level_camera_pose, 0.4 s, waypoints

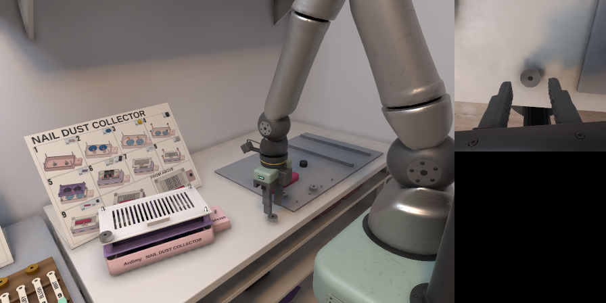R 99 443 671, 0 100 0, 63 0 77, 40. Base. Camera 492, -2 39 92, 100 5 0
R525611418500600500563500577040 B500500500

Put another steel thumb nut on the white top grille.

R525619418500600500564500577040
